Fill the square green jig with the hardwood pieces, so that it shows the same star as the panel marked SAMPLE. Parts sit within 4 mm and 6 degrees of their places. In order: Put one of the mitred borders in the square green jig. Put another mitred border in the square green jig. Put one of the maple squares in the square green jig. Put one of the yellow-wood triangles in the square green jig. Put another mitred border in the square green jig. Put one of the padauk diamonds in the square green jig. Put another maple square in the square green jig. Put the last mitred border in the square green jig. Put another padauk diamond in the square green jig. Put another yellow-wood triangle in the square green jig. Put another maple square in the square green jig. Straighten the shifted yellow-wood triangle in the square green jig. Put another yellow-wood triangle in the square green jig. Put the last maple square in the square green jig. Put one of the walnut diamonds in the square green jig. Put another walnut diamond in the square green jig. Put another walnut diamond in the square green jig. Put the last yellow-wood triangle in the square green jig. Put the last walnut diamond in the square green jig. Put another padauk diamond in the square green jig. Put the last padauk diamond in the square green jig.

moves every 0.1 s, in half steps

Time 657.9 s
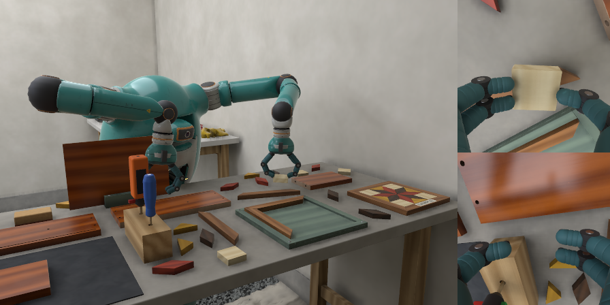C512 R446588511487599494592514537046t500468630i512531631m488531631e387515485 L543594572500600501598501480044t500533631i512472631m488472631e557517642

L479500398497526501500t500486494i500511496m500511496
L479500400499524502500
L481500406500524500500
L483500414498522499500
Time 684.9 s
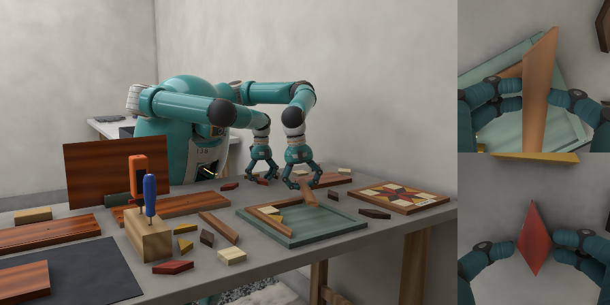C512 R528608608500600500587500550037t500473630i512527631m488527631e493534544 L559594543518598500598482499023t500522629i512482630m488482630e568523613

Ri500495500m500494500
Rt500502500i500495500m500494500
Ri500495500m500494500
Rt500498499i500499499m500499499
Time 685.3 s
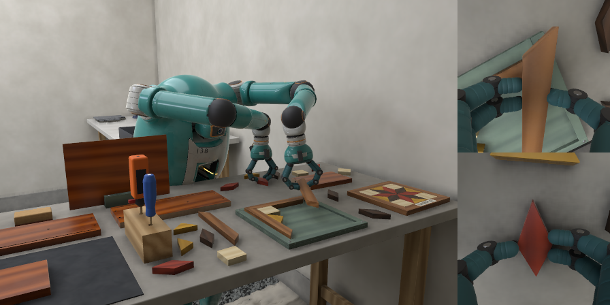C512 R528608608500600500587500550030t500475630i512523631m488523631e493534544 L559594543518598500598482499023t500522629i512482630m488482630e568523613

Rt500501498i500497498m500497498
Rt500502498i500498498m500498498
Rt500504499i500497499m500497499
Rt500505499
Ri500496499m500496499
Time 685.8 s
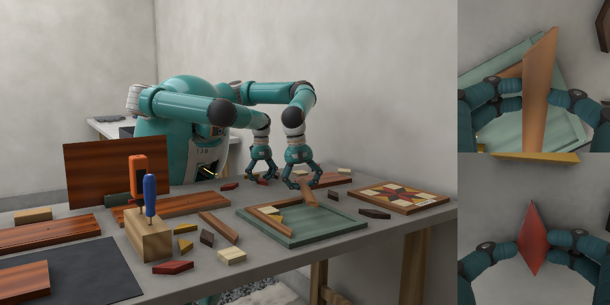C512 R528608608500600500587500550030t500475629i512522630m488521631e493534544 L559594543518598500598482499023t500522629i512482630m488482630e568523613

Rt500506498i500495499m500495499
Ri500494498m500494498
Rt500507498
hold
Rt500508497i500493497m500493497
hold
R500500500t500509496i500492497m500492497 L501500498500496500500
R500490500 L504502490500482500500
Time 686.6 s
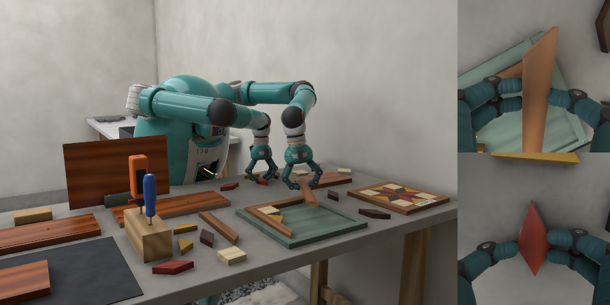C512 R528608608500600500587500550029t500475630i512521631m488521631e493534544 L559594543518598500598482500023t500522629i512482630m488482630e568523613

R498478499t500510495m500491496 L506506483500466500500
R495466490500496500500 L506514478500454500500
R491460473502490501500t500511495i500491496 L507522481500448500500
R479470447503480502500 L506526487500452500500
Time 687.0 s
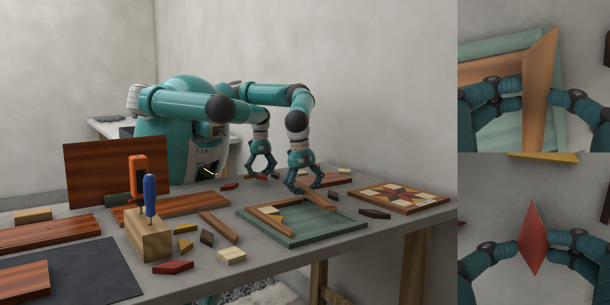C512 R526601605500600500585500553029t500475630i512521631m488521631e491530540 L560597539517598506593483531023t500522629i512482630m488482630e563526608

R470482423503470502500t500512494i500490495m500490495 L505522489500460500500
R465488408502466504500e440482426 L502512492500478500500
R462488401502464504500t500513493i500489495m500489495
R465488401502462504500
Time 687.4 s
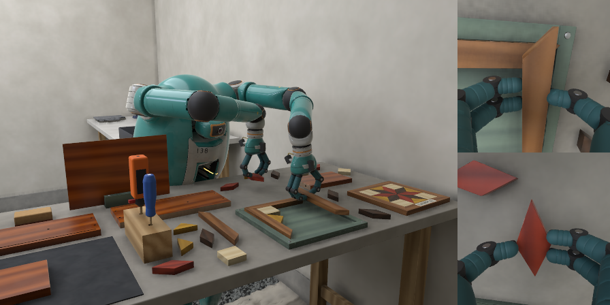C512 R519597586499600503569499572029t500475630i512521631m488521631e478526524 L561600537515598508586483548023t500522629i512482630m488482630e560529605

R468490400501462506500 L501502503500500500500
R474490397501464506500
R480492396501464506500
R487494396500462504500
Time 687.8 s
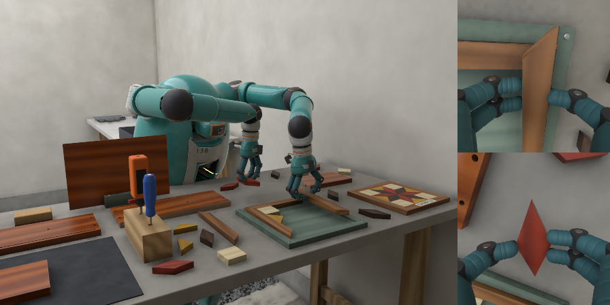C512 R513595563494600504547499589029t500475630i512521631m488521631e462525512 L561600537515598508586483548023t500522629i512482630m488482630e560529605

R494494395500462504500
R501496395501462506500
R507498394500462504500e471490487
R510498396500464504500
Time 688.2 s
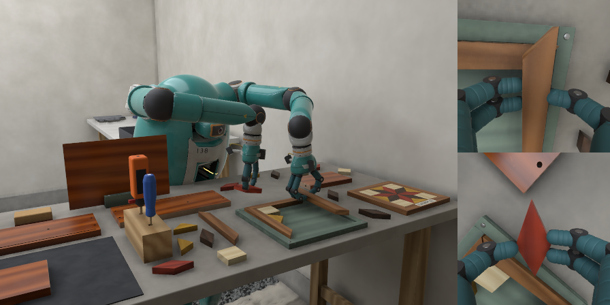C512 R513594543491600503523499597029t500475630i512521631m488521631e452523507 L561600537515598508586483548023t500522629i512482630m488482630e560529605

R512498401500464504500 Li500512493
R511500413498468503500
R510500426498474503500
R508500441498478503500
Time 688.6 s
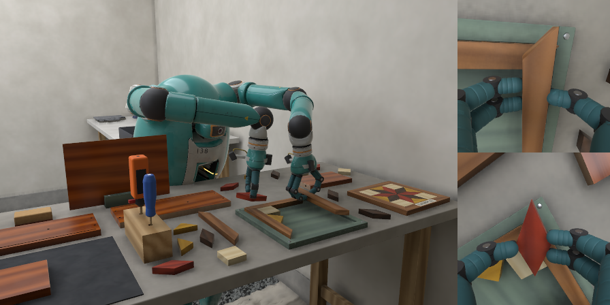C512 R515594521488599500496499600029t500475630i512521631m488521631e451524507 L561600537515598508586483548023t500522629i512482630m488482630e560529605

R507500458499484502500
R505500477500492500500
hold
R500500500498498499500
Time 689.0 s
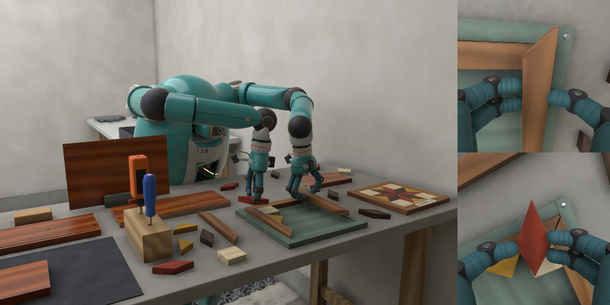C512 R516594515487599499488499599029t500475630i512521631m488521631e451524507 L561600537515598508586483548023t500522629i512482630m488482630e560529605

hold
L501500498
L513504494
L527508491499500502500
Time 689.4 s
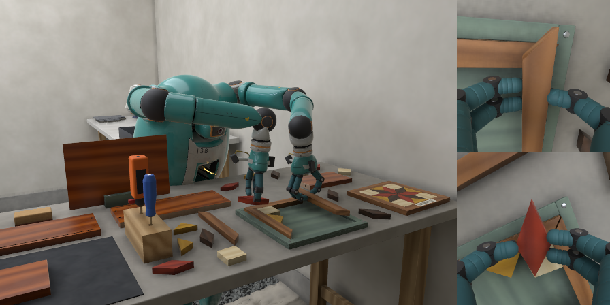C512 R516594515488599498487500599029t500475630i512521631m488521631e451524507 L562601537515598508586483548023t500522629i512482630m488482630e559529605

L527508491498502503500
L520506494
L512510496
L504514498
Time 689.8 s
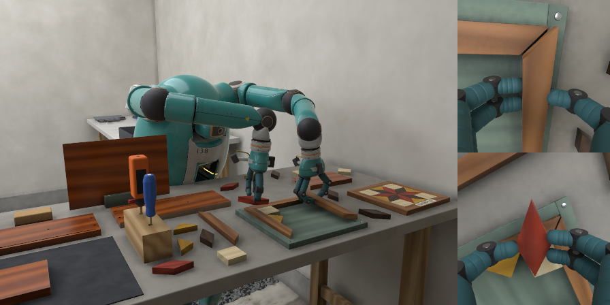C512 R516594515488599498488500599029t500475630i512521631m488521631e451524507 L567603535513599508587485547023t500522629i512482630m488482630e559531604

L497512498
L493506496
hold
L497502501
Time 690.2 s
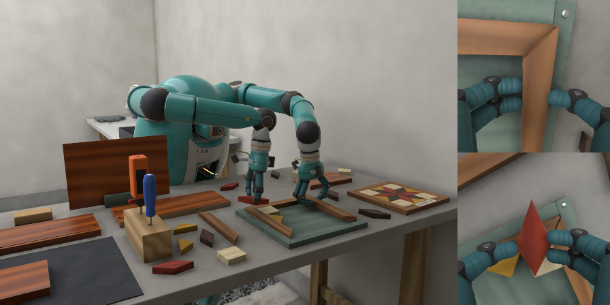C512 R516594515488599498488500599029t500475630i512521631m488521631e451524507 L566604535514599507587484548023t500522629i512482630m488482630e558532603

L499506502
L500508500
L498508499
L500506500
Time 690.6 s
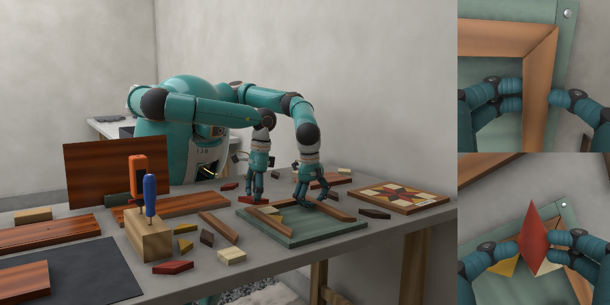C512 R516594515488599498488500599029t500475630i512521631m488521631e451524507 L566606535514599507587484547023t500522629i512482630m488482630e557533603

L502504501
L503502502
hold
hold
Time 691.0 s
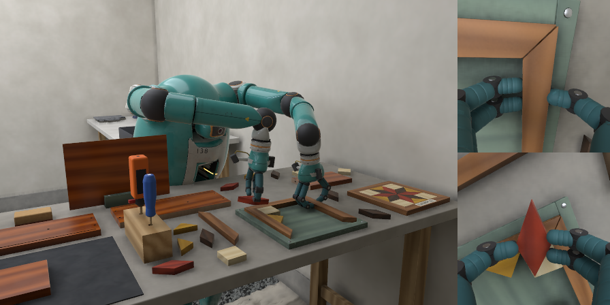C512 R516594515488599498488500599029t500475630i512521631m488521631e451524507 L566606535514599507587484548023t500522629i512482630m488482630e558533604

hold
Lt500494499i500506497m500506497
L502498501t500500501i500501500m500501500
Lt500502500i500499500m500499500
R503498499t500514493 L500498500t500503499i500497500m500497500
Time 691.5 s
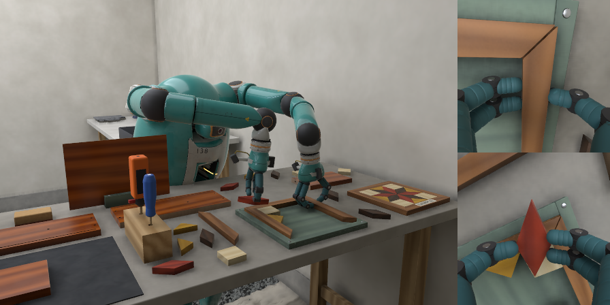C512 R516594515488599498488500599029t500475630i512521631m488521631e451524507 L566606535514599507587484548025t500523630i512481631m488481631e558533604

R521500496 L500496500t500504500i500496500m500496500
R541502495 L500492500t500508501i500491500m500491500
R555504491 L500486500t500507500i500490500m500490500
R561506488 L502478501
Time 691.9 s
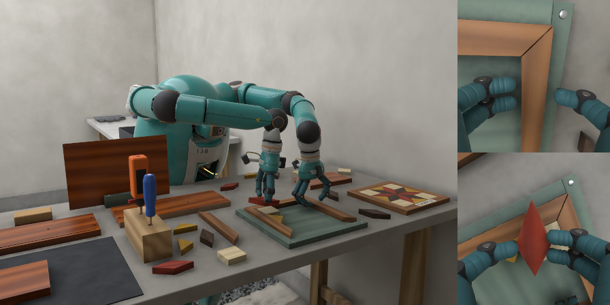C512 R526595513487599499488500599029t500475630i512521631m488521631e458525510 L567604535514599507587484548042t500531630i512472631m488472631e558532604

R558508489 L509474515499504502500
R552510492e554506534 L517474534499508502500
R544510494 L529480556499512502500
R534508495 L539488574498516503500
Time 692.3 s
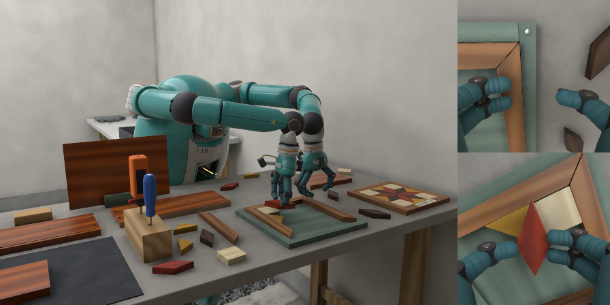C512 R537597511487599499488499599029t500475630i512521631m488521631e470527517 L571599544513599505590486541046t500532629i512469631m488469631e566528612

R517506496 L545492587500518504500
R506502499 L547490592500520504500
L545490594498520503500e551476597
L547490592500520504500
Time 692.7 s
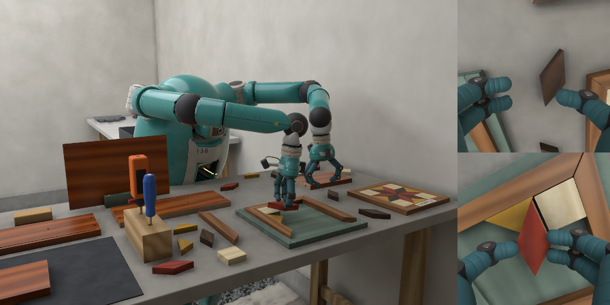C512 R538598511488599499488500599029t500475630i512521631m488521631e472528519 L580597562511599502595488529046t500532629i512469631m488469631e580523633

L548492593500520504500
L548494593500520504500
L550496594501520503500
L548496593501520503500
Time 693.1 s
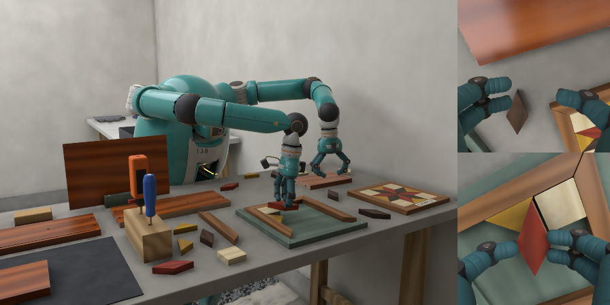C512 R538598511488599499488500599029t500475630i512521631m488521631e472528519 L592596585509600500599491512046t500532630i512469631m488469631e586520655

L548498593500520504500
L547500595501520506500
L548502593501520503500
L548504593501520503500e489484575
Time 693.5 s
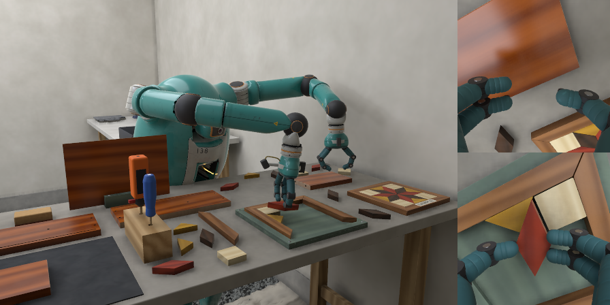C512 R538598511488599499488500599029t500475630i512521631m488521631e472528519 L602596606505600499600495497046t500532630i512469631m488469631e586518675

L547506595502520504500e486482569
L548506593501520503500
L547508592501518503500
L545504587501518503500
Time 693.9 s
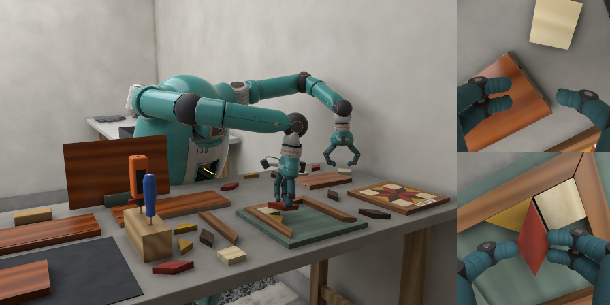C512 R538598511488599498488500599029t500475630i512521631m488521631e472529519 L612597627502600499598497482046t500532630i512469631m488469631e582515689

L539506578502518504500
L532506567502514504500
L527504552501510503500
L521502539500508500500
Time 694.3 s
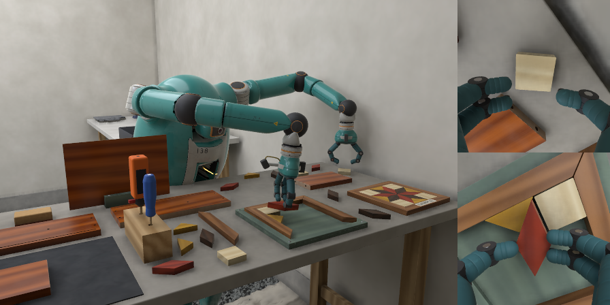C512 R538598511488599499488500599029t500475630i512521631m488521631e472528519 L619599639500600500596500473046t500532630i512469631m488469631e579514697

L511500521
L503500507500502500500
hold
hold
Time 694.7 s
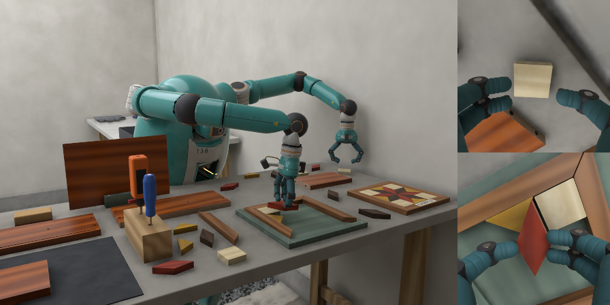C512 R538598511488599499488500599029t500475630i512521631m488521631e472528519 L620599642500600500596500471046t500532630i512469631m488469631e579514698

R503506502499500502500 L496522495t500503503i500495505m500495505
R507514504496500502500 L493540493500502500500t500507508i500494507m500494507
R505516503 L496542495t500506507i500493507m500493507
R502512501 L498532499i500496505m500496505
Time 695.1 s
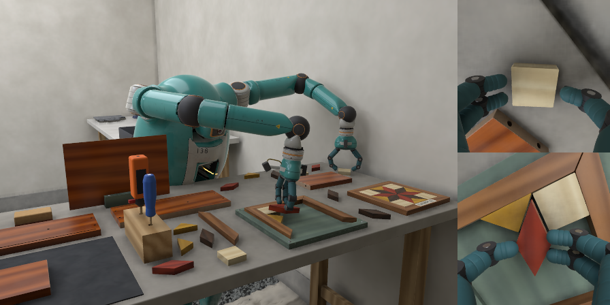C512 R539600511487599497488501599029t500475630i512521631m488521631e474530520 L619605641500600500595500470058t500538636i512463637m488463637e580517696

R500512500 L498518499
R500512500
R500512500
R500512500501500498500
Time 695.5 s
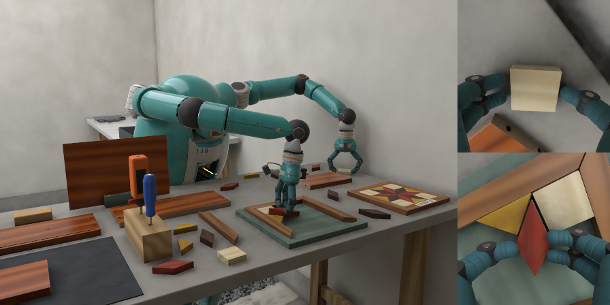C512 R539603511487599497488501599029t500475630i512521631m488521631e474531521 L619607640500600500595500470060t500539637i512461640m488461640e580518696

R492512498502500485500 Lt500501501
R483508497502498473500
R485502498504500479500
hold
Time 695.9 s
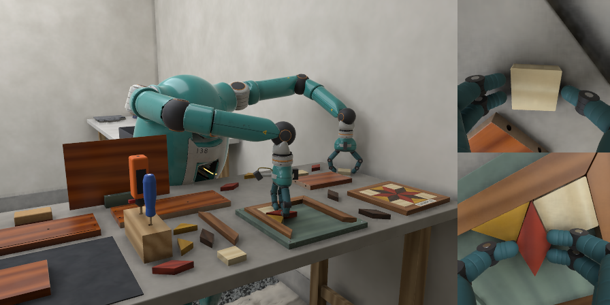C512 R537604511500600499487501599029t500475630i512521631m488521631e464532514 L619607640500600500595500470062t500540638i512461640m488461640e580518696

hold
hold
L500500500
Rt500508496i500494498m500494498 Lt500495495i500505493m500505493
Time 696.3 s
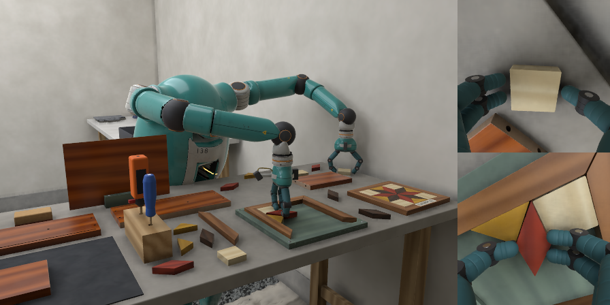C512 R537604511500600499488501599029t500475630i512521631m488521631e464532513 L619607641500600500595500470062t500540638i512461640m488461640e580518696

Rt500500499i500499500m500499500 Lt500494493
R500498500t500498500i500502500m500502500 Li500505493m500505493
R500496500t500497500i500503500m500503500 Li500504496m500504496
R500496500t500495500i500505500m500505500 Li500505498m500505498
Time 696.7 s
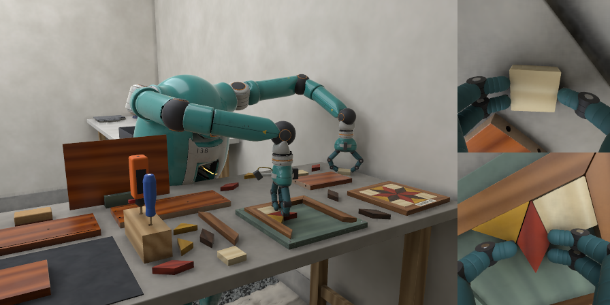C512 R537604511500600499488501599033t500473630i512523631m488523631e464532513 L619607641500600500595500470049t500534631i512468632m488468631e580518696

R500496500t500497500i500505500m500506500 Lt500499499
R500488500 Li500504499m500504499
R499476502 Lt500499503i500502499m500502499
R486474501498508499500t500501500 Lt500498503i500502499m500502499
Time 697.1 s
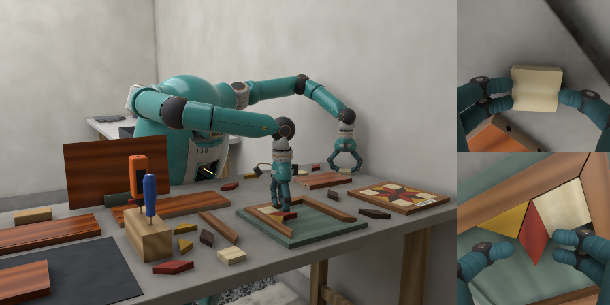C512 R537600511501600499489501599040t500471630i512527631m488528631e463530513 L619607640500600500595500470047t500535632i512471631m488471631e580518696

R462480500496524500500e463474480 Lt500496500i500503499m500503499
R437484499494540501500
R422484501494552501500 Lt500496497
R410488501493558500500 L500496500i500503500
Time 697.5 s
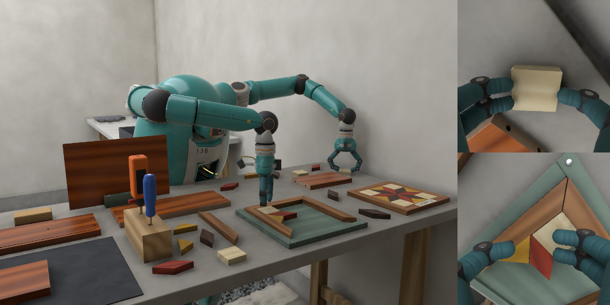C512 R522597511499600494521506598039t500472630i512527631m488528631e452525507 L619607641500600500595500470045t500534632i512472630m488472630e580518696

R400494502492564502500 L500484500
R396502501492566505500 L497472493m500503500
R398510501494566506500e431486486 L490462482500502500500t500496499i500503499
R406516501495564504500e438490490 L476464462502508501500
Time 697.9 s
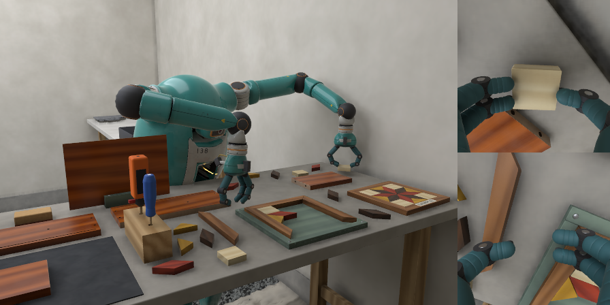C512 R499597512492599490564513575039t500472630i512527631m488528631e435521503 L617601638500600500595500469044t500533631i512472631m488472631e580516696

R416520500497558505500e443496493 L462478436502514501500t500495498i500504499m500504499
R430520499497548505500 L451488416500518500500
R446516500497536505500 L446490408500518500500t500494497i500505498m500505498e517504449
R465510500500524504500 L445492407500518500500e518506441
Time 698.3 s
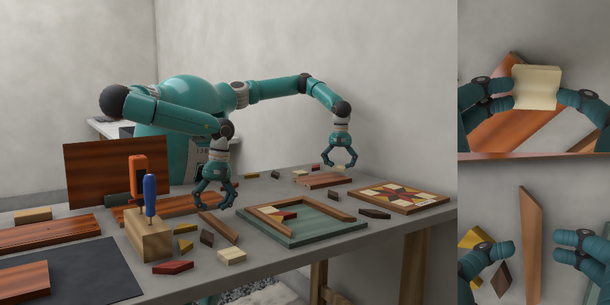C512 R485601512486599491585517550039t500472630i512527631m488528631e425521502 L607598620500600500590500456044t500533631i512472631m488472631e583516688

R484504499 L444492404499518502500t500493497i500506498m500506498e517506435
L442492403499520502500
R502500501 L441494405500520500500t500491497i500507498m500507498
L443494406500518500500
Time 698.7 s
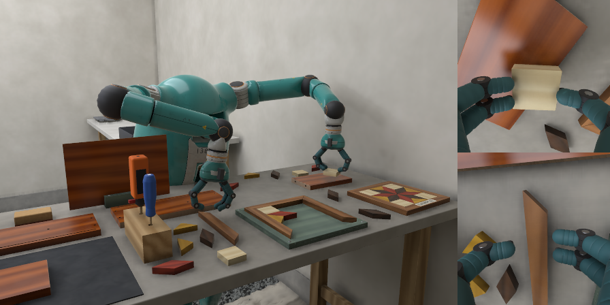C512 R484601512485599492586517548039t500472630i512527631m488528631e423521502 L595596601500600500583500445044t500533631i512472631m488472631e586518672

L443496406499518502500
L444498404499520502500t500490496i500508497m500508497
L443500406500520500500e491508408
L443502406500518500500t500488496i500509497m500509497e485506406
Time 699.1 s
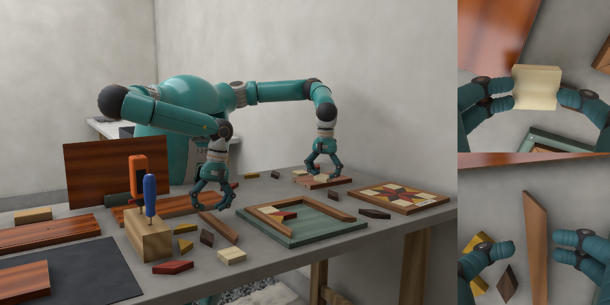C512 R484601512485599492586517548039t500472630i512527631m488528631e423521502 L581595578500600501573501432044t500533631i512472631m488472631e585521653

L443502406499518502500
L444506409499520502500t500487495i500510496m500510496
L445504407498520499500
L443506406498518499500
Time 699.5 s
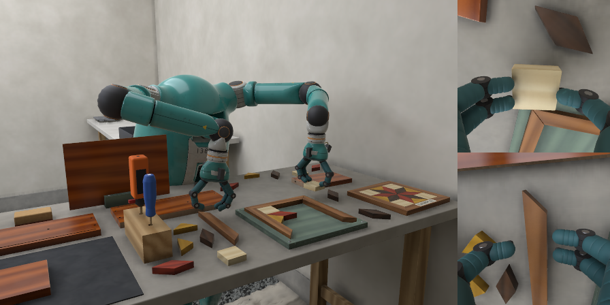C512 R484601512485599492586517548039t500472630i512527631m488528631e423521502 L571596560499600501564501423044t500533631i512472631m488472631e579524632

L444506409500518500500t500486494i500512496m500511496
L449506419500516500500
L455504428498514499500
L464504440498512499500
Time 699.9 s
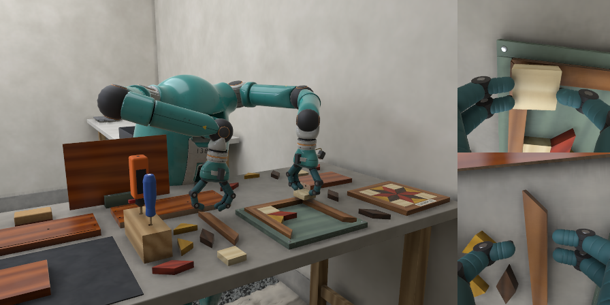C512 R484601512485599492586517548039t500472630i512527631m488528631e423521502 L558598540499600501553501415044t500533631i512472631m488472631e568528614

L472504454497510501500
L481502470497506501500
hold
hold
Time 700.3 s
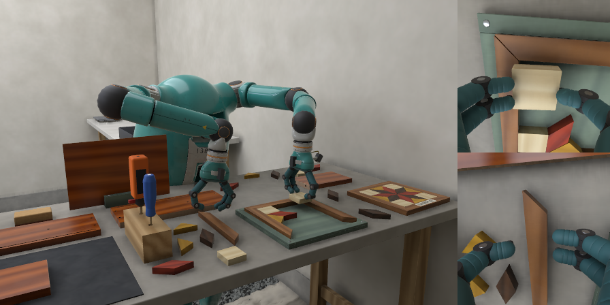C512 R484602512485599492586517548039t500472630i512527631m488528631e423521502 L555598534499600500549501413044t500533631i512472631m488472631e562529608

L502500501500500500500
hold
hold
R504518490 L500504496499502497500
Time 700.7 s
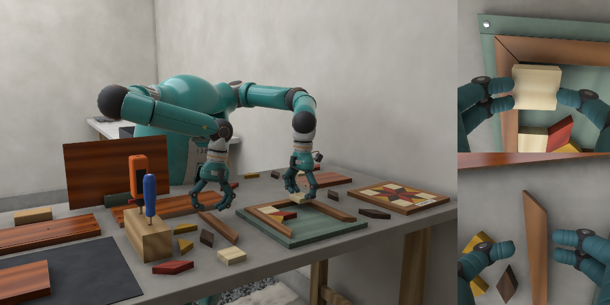C512 R484602511485599492586517548039t500472630i512527631m488528631e423521502 L555598534499600500549501413044t500533631i512472631m488472631e562529608

R508536484 L502508489498504496500
R506540487500498500500 L502512492498502496500
R503532495 L501512498
R500518500 L500512500
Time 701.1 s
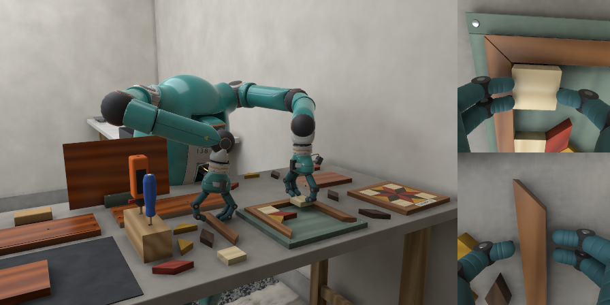C512 R485609509485599492586517549039t500472630i512527631m488528631e425525501 L556600533502600499548499412044t500533631i512472631m488472631e561530607

L500512500
Rm500500499 L500512500
L499510502
L500508504
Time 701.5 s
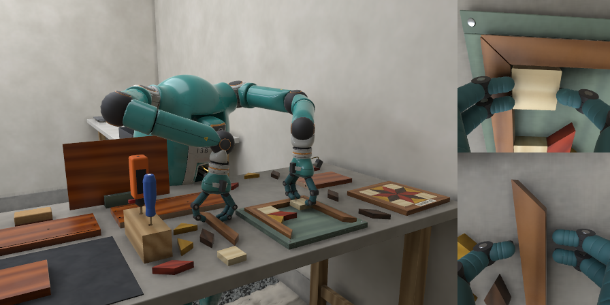C512 R485610509485599492586517549039t500472630i512527631m488528630e425526501 L555603533502600499548499412044t500533631i512472631m488472631e561531607

L502504508
Ri500501500
Rm500500501
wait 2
Rt500505500i500495500m500495500 Lt500492497i500506498m500505498
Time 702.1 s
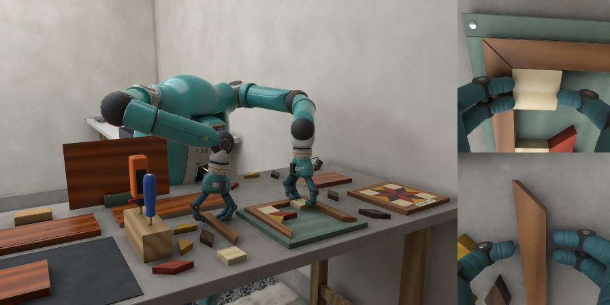C512 R485610509485599492586517549039t500472630i512528630m488528631e425526501 L556603534502600499548498412044t500533631i512473631m488473631e562532607

L499498502t500499500i500501500m500501500
Rm500495500 L499494502t500502502i500498500m500498500
Rt500503500i500495500m500495500 L499490502t500502503i500497500m500497500
Ri500495500m500495500 L500488500t500502504i500496500m500496500
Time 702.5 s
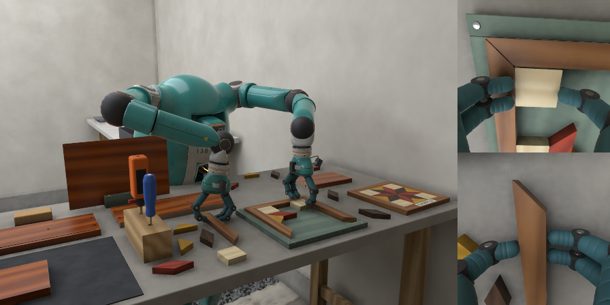C512 R485610509485599492586517549028t500477630i512522630m488522630e425526501 L556602534502600499548499412047t500535633i512471631m488471631e562531608

Rm500495500 L502488501t500501502i500494503m500494503
Rt500498499i500498500m500495500 L502488501t500499498i500495502
Rt500503498i500497499m500497499 L502486504t500499497i500497502m500497502
Rt500509495i500494497m500494497 L512484522
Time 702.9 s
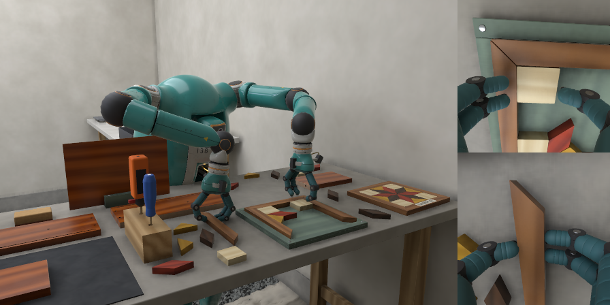C512 R485610509485599492586517549025t500476629i512519630m488518631e425526501 L556599535502600499548499412052t500535632i512466633m488466633e563529608

Rt500513493i500491495m500492495 L525486544500496500500
Rt500512494 L539490566500494500500
R502498501t500512495i500489496m500489495 L547492581502494501500
R500486500t500511496 L552492591502494501500
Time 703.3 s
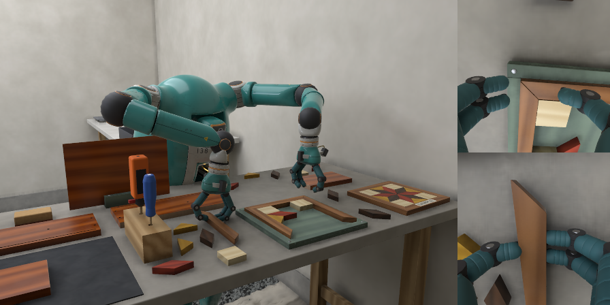C512 R485609509485599492586517549022t500479628i512519630m488519630e425526501 L565597551502600499552499414052t500535632i512466633m488466633e573526621

R501472498 L553492594502494501500
R507462493500494500500i500489495 L554492595502494501500e539480592
R512460484500484500500 L554494595502494501500e534480594
R524466468499470502500 L554494595500494500500e527482594
